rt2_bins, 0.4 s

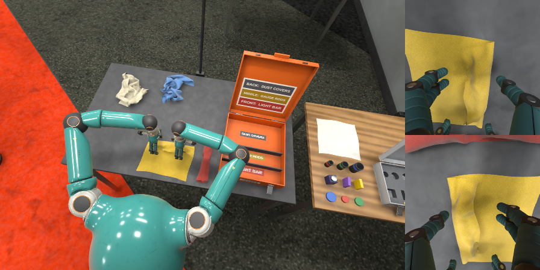R 470 -72 51, 0 -1 -100, -100 1 0, 87, tips 0 -52 146, 12 52 147, -12 52 146. L 475 67 51, 0 -1 -100, 100 -1 0, 88, tips 0 53 146, 12 -52 146, -12 -52 147. Base. Camera 21 -215 1124, 46 3 -89, 16 -99 5

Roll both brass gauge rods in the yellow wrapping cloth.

0 88 127 128 128 127 128 78 128 128 128 128 128 128 128 128 128 88 130 128 128 128 128 78 128 128 128 128 128 128 128 128 128 128 128 128
